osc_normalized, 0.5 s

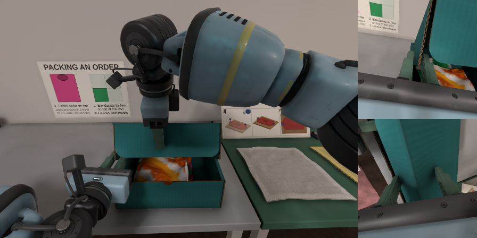R 596 45 201, 30 0 -95, 95 3 30, 67. L 594 156 132, 100 -3 -2, -3 -100 -5, 16. Base. Head 0 24. Camera 251 0 391, 91 0 -41, 0 -100 0

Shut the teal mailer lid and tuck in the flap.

[-0.003, 0.000, -0.005, 0.000, 0.000, 0.000, -0.28, -0.046, 0.000, -0.005, 0.000, 0.039, -0.008, 0.71, 0.000, 0.000, 0.000, 0.000, 0.000]
